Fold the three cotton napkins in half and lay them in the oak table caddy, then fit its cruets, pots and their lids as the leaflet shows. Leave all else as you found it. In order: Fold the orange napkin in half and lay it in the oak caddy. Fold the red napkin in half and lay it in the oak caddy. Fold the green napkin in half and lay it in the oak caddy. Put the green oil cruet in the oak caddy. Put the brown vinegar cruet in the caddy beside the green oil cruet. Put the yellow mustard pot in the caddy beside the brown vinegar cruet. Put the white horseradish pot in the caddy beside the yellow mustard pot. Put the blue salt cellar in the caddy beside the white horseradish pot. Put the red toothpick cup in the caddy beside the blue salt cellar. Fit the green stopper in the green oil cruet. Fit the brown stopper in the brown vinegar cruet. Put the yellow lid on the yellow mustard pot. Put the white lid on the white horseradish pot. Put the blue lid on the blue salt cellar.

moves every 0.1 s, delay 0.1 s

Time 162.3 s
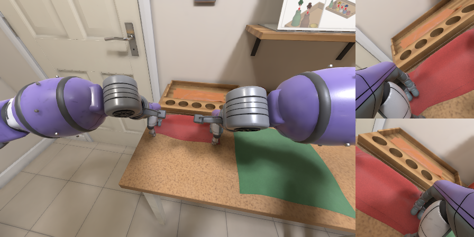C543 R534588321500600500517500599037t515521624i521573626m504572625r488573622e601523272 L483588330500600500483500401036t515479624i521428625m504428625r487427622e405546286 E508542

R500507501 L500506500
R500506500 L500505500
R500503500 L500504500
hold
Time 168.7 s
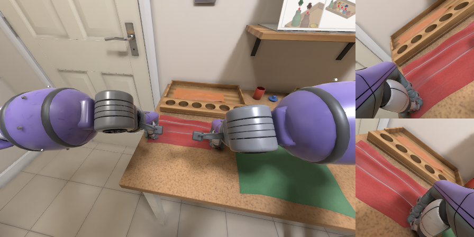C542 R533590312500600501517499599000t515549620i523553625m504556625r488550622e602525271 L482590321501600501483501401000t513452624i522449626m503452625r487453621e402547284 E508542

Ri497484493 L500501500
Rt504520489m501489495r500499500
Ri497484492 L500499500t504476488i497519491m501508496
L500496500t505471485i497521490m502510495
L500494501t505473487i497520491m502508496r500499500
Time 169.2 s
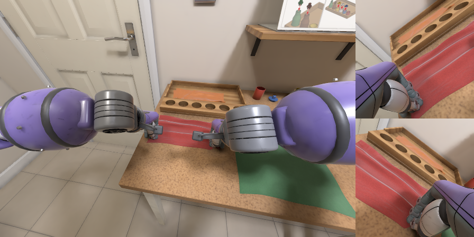C542 R533590312500600501517499599000t515549621i523553625m505556625r488550622e602525271 L482590321500600501483501401000t513452624i522449626m503452625r487453621e402547284 E508542

L500495501t504487494i498510496m502503498r500496501
L500496501t502501499i499503498m501498499r500495500
L501498502t501511500i499494500m500492501r500489501
L501499504t500507500i499499500m499495501r500497500
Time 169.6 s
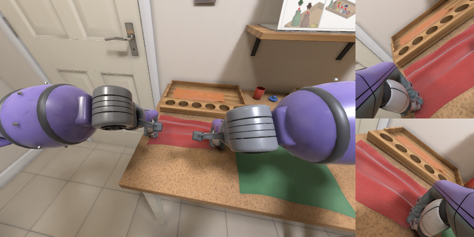C542 R533590312500600501517499599000t515549621i523552625m505556625r488549622e602525271 L481587321500600501483501401000t515453624i522447626m504452625r487450622e402546284 E508542

L501500505t500511500i500494500m499491501r500494500
L501500505t500506500i500498499m500495500r500498500
L501500504t500510500i500492499m500491500r500492500
L500500503t500512501i499489500m501488500r501492500
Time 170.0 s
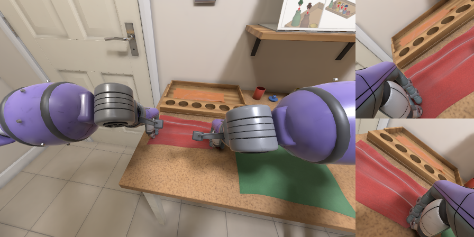C542 R533590312500600501517499599000t515550621i523552625m505556625r488549622e602525271 L482587323500600501483501401005t515463623i522443626m503443625r487443622e403546285 E508542

L500501501r501491500
L500503501r500493500
L500503500
L500502500
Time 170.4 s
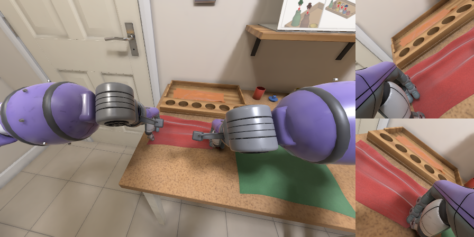C542 R533590312500600501517499599000t515550621i523552625m505556625r488549622e602525271 L482588324500600501483501401027t515474624i521432626m504432625r488433622e403546285 E508542

hold
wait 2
L500501500
L500502500
L500504500
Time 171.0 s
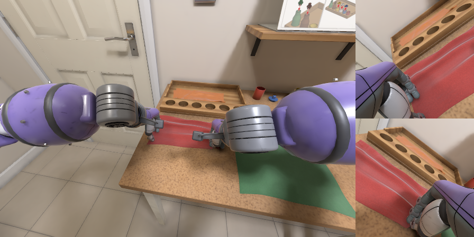C542 R533590312500600501517499599000t515550621i523552625m505556625r488549622e602525271 L482588324500600501483501401028t515475624i521432626m504431625r487431622e403547285 E508542

L500505501
L500504501
L500503500
Li500499500
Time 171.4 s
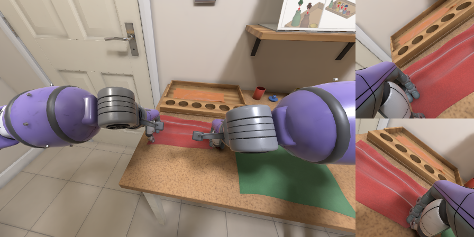C542 R533590312500600501517499599000t515550621i523552625m505556625r488549622e602525271 L482590324500600501483501401028t515475624i521433626m504431625r487431622e403547285 E508542

L500503500499500501500
hold
Rm500489495
Lt501498500i500501500m500502500r500501500
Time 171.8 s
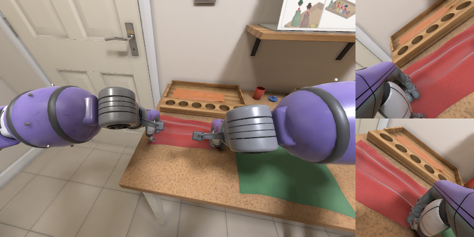C542 R533590312500600501517499599000t515550620i523552625m504556625r488549622e602525272 L482590324500600501483501401028t515475624i521432625m504431625r487431622e403547285 E508542

Lt501495499i500502500m500501500r500506500
Lt501490498i500505499m500502499
hold
Lt500493499i500505499m500502500r500502500
L500502499t500494499i500505499m500503500
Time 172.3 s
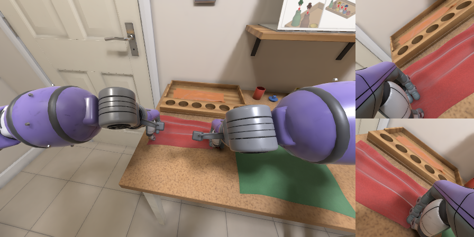C542 R533590312500600501517499599000t515550620i523552625m504556625r488549622e602525271 L482590324500600501483501401016t516466623i521436625m504434624r487437622e403547285 E508542

Lt500494499i500505499r500502500
Lt499506502i500497501m500499501r500499500
Lt500502501i500498501m500500501r500502500
Lt499506502r500499500
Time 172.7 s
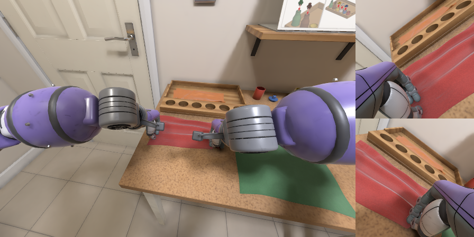C542 R533590312500600501517499599000t515550620i523552625m504556625r488549622e602525271 L482590324500600501483501401012t515464623i521438624m504435625r487438622e403548285 E508542

Lt500501500i500499500m500499500r500502500
Lt500496499i500502500m500501500r500502500
Lt501491497i500504499m500502499
Lt502485495i500508498m500504499
Lt502482493i500510496m500505498
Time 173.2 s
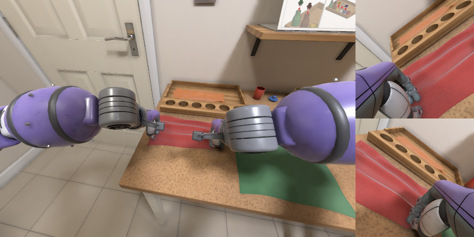C542 R533590312500600501517499599000t515550620i523552625m504556625r488549622e602525271 L482590324500600501483501401007t516460622i521440624m504436624r487440622e403547285 E508542

Lt502485493i500510496m500505498
Lt499512505i500498502m500501502
Li500498502m500500502
Lt499510504i500496502m500497502r500501500
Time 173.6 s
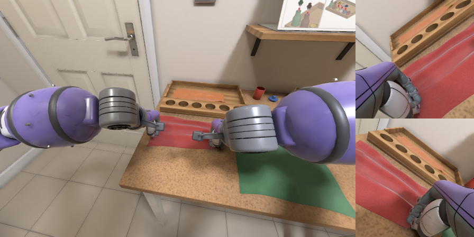C542 R533590312500600501517499599000t515550620i523552625m504556625r488549622e602525271 L482590324500600501483501401000t516456621i521444624m504441624r487441622e403548285 E508542

Lt499505501i500497501m500500501r500500499
Lt500503501i500499501m500501501r500501500
Lt500499500i500499500m500499500r500504500
Lt501494498i500502499m500500499
Lt501489496i500504498m500502499
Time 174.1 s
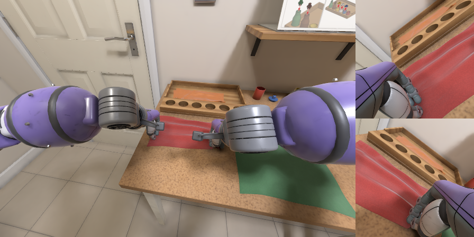C542 R533590312500600501517499599000t515550620i523552625m504556625r488549622e602525272 L482590324500600501483501401005t515462624i521443625m504441625r487443622e403547285 E508542

Lt501488496i500506498
Lt501485494i499509497m500504499
Lt502485494i499509497m500504499
Lt500509503i500500501m500501501r500498500
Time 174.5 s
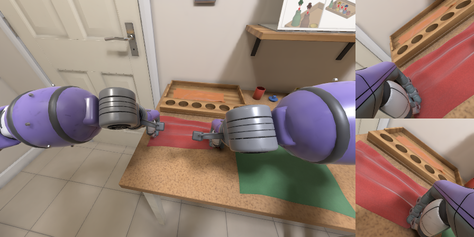C542 R533590312500600501517499599000t515550620i523552625m504556625r488549622e602525271 L482590324500600501483501401000t515453621i521445624m504444624r487445622e403548285 E508542

Lt501503501i500501500m500499501r500501500
Lt500509503i500499501m500499501r500499500
Lt500500501i500499500r500503500
Lt501491497i500505498m500502499
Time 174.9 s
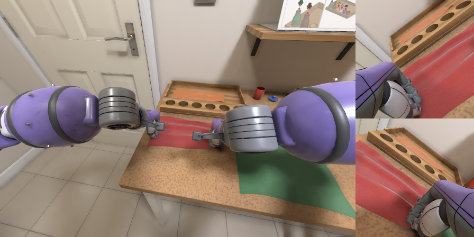C542 R533590312500600501517499599000t515550620i523552625m504556625r488549622e602525271 L482590324500600501483501401000t515459623i521445625m504444624r487445622e403547285 E508542

Lt500499501i500502501m500503501r500505500
Lt500499501r500505500
Li500502501m500503501r500505500
Lt500496500i500504500m500505500r500504500
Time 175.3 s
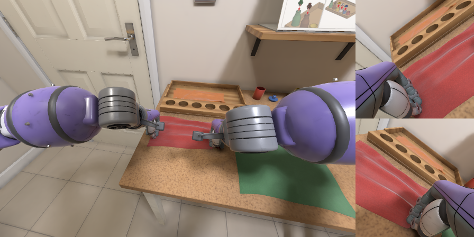C542 R533590312500600501517499599000t515550620i523552625m504556625r488549622e602525272 L482590324500600501483501401000t515458624i521447625m504446625r487450622e403547285 E508542

Li500505500m500505500
Lt500495500i500506499m500505500
Lt501492497i500506498m500502499
Lt503479492i499513495m500506497
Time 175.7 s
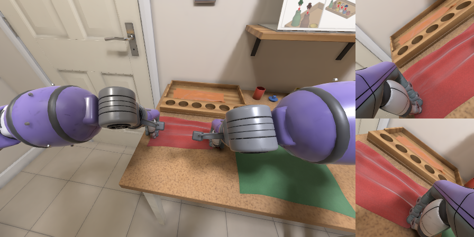C542 R533590312500600501517499599000t515550620i523552625m504556625r488549622e602525272 L482590324500600501483501401000t514457625i521449626m504450626r487453622e403547285 E508542

Lt505466484i497521490m501511494
Lt505464483i497522490
hold
Lm501510495
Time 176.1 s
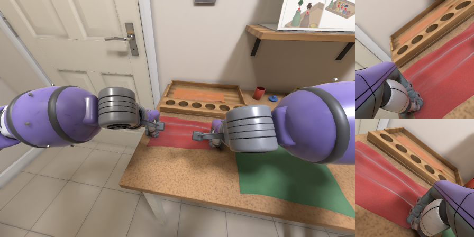C542 R533590312500600501517499599000t515550620i523552625m504556625r488549622e602525271 L482590324500600500483500401000t514452624i522450626m504452625r487453622e403547285 E508542

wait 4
L500501500
L500500500
L500498500
L500495500
L500493501
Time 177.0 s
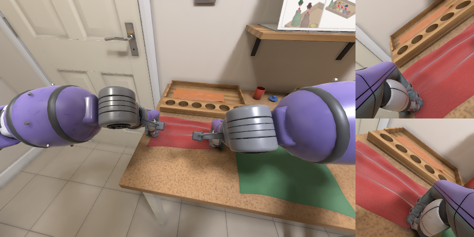C542 R533590312500600501517499599000t515550620i523552625m504556625r488549622e602525271 L482589324500600500483500401000t513452624i522450626m504452625r487453622e403547285 E508542

L501493501t505471486i497520491
L501496500
L501498500t501503501i499501500m500498500r500496500
Lt501504500i499500500
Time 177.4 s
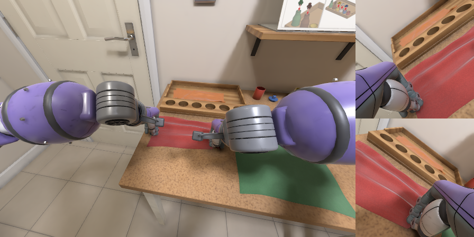C542 R533590312500600501517499599000t515550620i523552625m504556625r488549622e602525271 L482587324500600500483500401000t514452624i522450626m504452625r487453622e403546285 E508542

hold
Lt500502499i500502499m499499500
Lt500499499i500503499
hold
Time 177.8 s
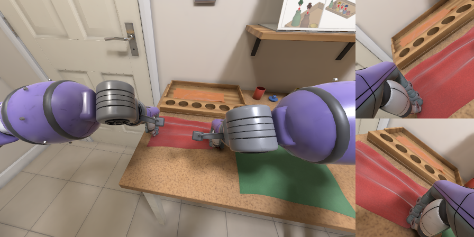C542 R533590312500600501517499599000t515550620i523552625m504556625r488549622e602525271 L482587324500600500483500401000t514456624i522448626m504451625r487449622e403546285 E508542

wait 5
Lt501501499i500500499m500498500r500498500
L501500500t500503500i500499500m500497500
L502500499t500510500i500490501m500492501r500492500
L502499499t501505500i500496500m500496500r500497500
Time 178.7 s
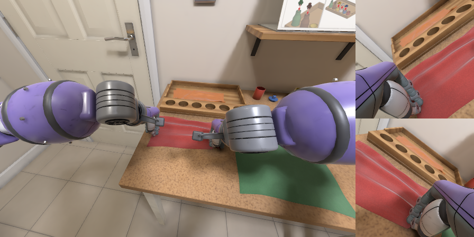C542 R533590312500600501517499599000t515550620i523552625m504556625r488549622e602525271 L482587324500600500483500401000t514457624i522448626m503449625r487448622e403546285 E508542

L502499499t501508500i499492500m501493500r500493500e501496501
L503500499t501502500i499499499m501498499r500498500
L503500499501500500500t500507501i499493500m501493500r500492500
L502501499t500502500i500498499m500497500r500497500
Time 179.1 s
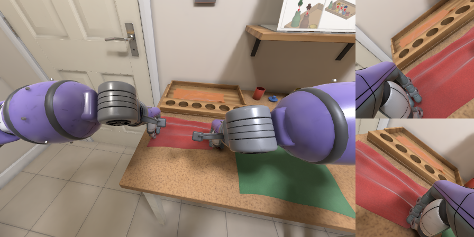C542 R533590312500600501517499599000t515550620i523552625m504556625r488549622e602525272 L483587323500600501483501401009t515465624i521440626m504442625r487441622e404546286 E508542

L502500499t500507501i500493500m500492501r500492500
Lt501502500i500499500m500498500r500498500
L501500500t500507500i500494500m500493500r500493500
L501500500t500510500i500490500m500490500r500490500
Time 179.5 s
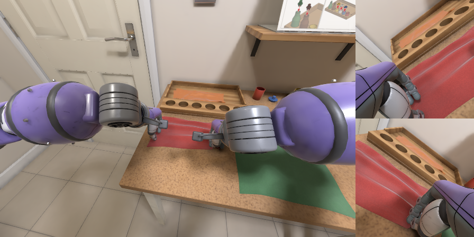C542 R533590312500600501517499599000t515550620i523552625m504556625r488549622e602525272 L484587323500600501483501401020t515471624i521435625m504435626r487435622e405546287 E508542

Lt500513500i500487500m500487500r500489500
Lr500491500
hold
hold
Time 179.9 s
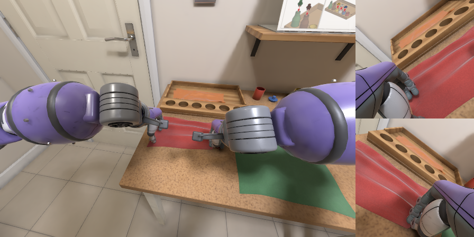C542 R533590312500600501517499599000t515550620i523552625m504556625r488549622e602525272 L484587323500600501483501401044t515482624i521423626m504423625r487424622e405546287 E508542

hold
Lt500502500i500499500m500499500r500498500
L500502500i500498500m500498500
L500504500
L500504500t500502500r500499500
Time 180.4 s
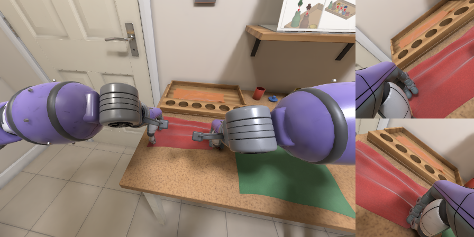C542 R533590312500600501517499599000t515550620i523552625m504556625r488549622e602525272 L484587323500600501483501401049t515485624i521421625m504421625r487420622e405546287 E508542

L500503500t500501500
hold
hold
hold
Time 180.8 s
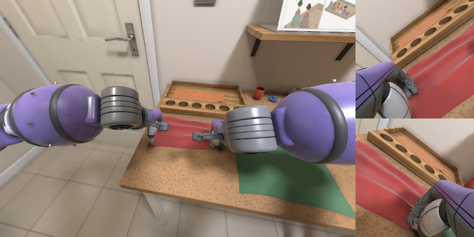C542 R533590312500600501517499599000t515550620i523552625m504556625r488549622e602525272 L484588323500600501483501401051t515486624i521420625m504420625r487420622e405547286 E508542

L500501501
L500502501
L500504500
L501505500
L501505500
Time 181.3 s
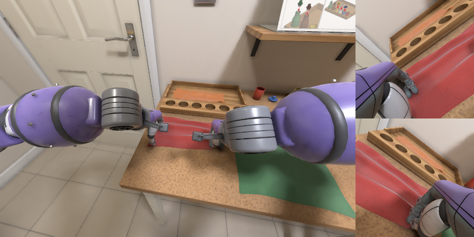C542 R533590312500600501517499599000t515550620i523552625m504556625r488549622e602525272 L484590323500600501483501401051t515486624i521420625m504420625r487420622e405547286 E508542

hold
L500502500i500499500m500499500
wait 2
Lt500497500i500502500m500501500r500505500
Lt501493500i500504500m500502500r500506500
Lt501489499i500506500m500503500
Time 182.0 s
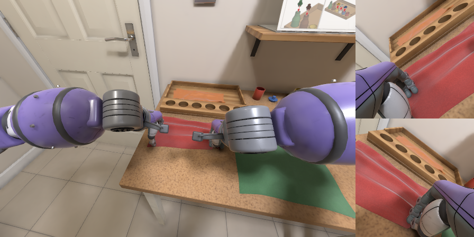C542 R533590312500600501517499599000t515550620i523552625m504556625r488549622e602525272 L484590323500600501483501401051t515486624i521420625m504420625r487420622e405548286 E508542

Lm500503500r500503500
Lt501489498i500507499m500504499r500503500
Lt500495499m500504500r500504500
Lt500498500r500504500
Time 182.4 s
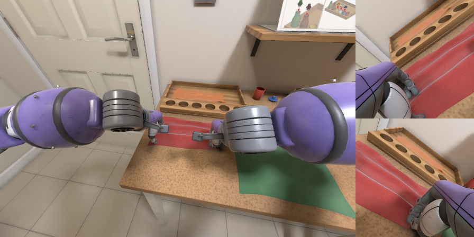C542 R533590312500600501517499599000t515550620i523552625m504556625r488549622e602525272 L484590323500600502483502401036t516476623i521425625m504423625r487426622e405548286 E508542

Lt499501501m500502500r500504500
Lm500502500
Lr500502500
Lt499500500i500503500m500503500r500502500
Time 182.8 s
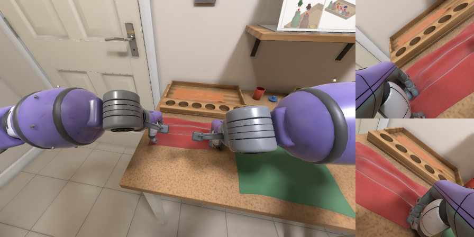C542 R533590312500600501517499599000t515550620i523552625m504556625r488549622e602525272 L484590323500600502483501401030t516473623i521429625m504427625r487431622e405548286 E508542

Lt500497499i500504500m500503500
Lt500495499i500505500m500503500r500502500
Lt501490498i499507499m500504500
Lt501489497i499508498m500505499r500502500
Lt501488497i500509498m500506499r500503500
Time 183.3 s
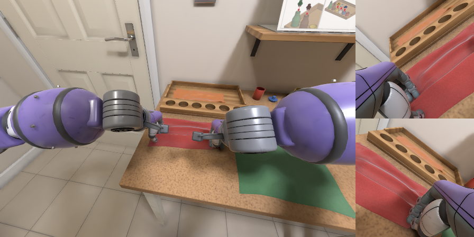C542 R533590312500600501517499599000t515550620i523552625m504556625r488549622e602525272 L484590323500600502483501401021t516468622i521434625m504431625r487434622e405548286 E508542

Lt499508503i501497502m500500501r501500500
Lt499510503i500494502r500502500
Lt499503502i500498501m500500501r500503500
Lt499503501i500498501m500502501r500501500
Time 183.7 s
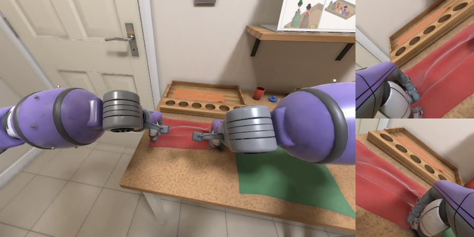C542 R533590312500600501517499599000t515550620i523552625m504556625r488549622e602525272 L484590323500600501483501401016t516467623i521438624m504434625r488435622e405548286 E508542

Lt500496500i500501500m500501500r500502500
Lt501491497i500505499m500503499r500502500
Lt501486496i500508498m500504499r500503500
Lt501488496m500504499
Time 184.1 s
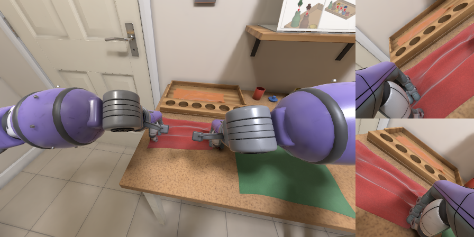C542 R533590312500600501517499599000t515550620i523552625m504556625r488549622e602525272 L484590323500600501483501401013t516465623i521438624m504435625r487438622e405548286 E508542

Lr500502500
Lt500497499r500502500
Lt500496499i500504499m500501500
Lt500495499i500505499m500502500r500502500
Lt501491497i499507498m500503499
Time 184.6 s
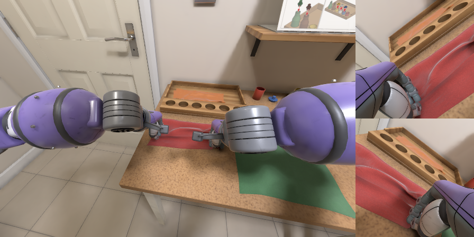C542 R533590312500600501517499599000t515550620i523552625m504556625r488549622e602525272 L484591323500600501483501401001t516457621i521443624m504439624r488442622e405548286 E508542

Lt501488495i499509497m500504499
Lt501484493i499512496m500505499r500502500
Lt502483492m500504499
Lt502480491i499515495m500504499r500502500
